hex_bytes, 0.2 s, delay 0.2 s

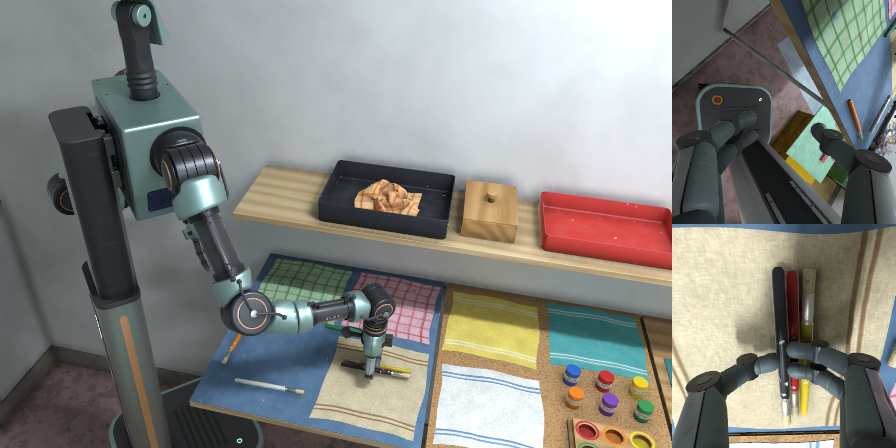R 117 1181 1060, 0 100 1, 21 -1 98, 6, tips 0 -13 129, 12 11 131, -12 11 130. L -352 1141 1435, 39 83 -40, 42 -55 -72, 59, tips 0 39 146, 12 -38 146, -12 -38 146. Base. Camera 1975, 1 56 83, 100 -2 0

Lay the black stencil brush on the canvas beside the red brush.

800800800800800800E7E8007D780380082D80180082E802800800800800800800873800800800800800800800800800800800800
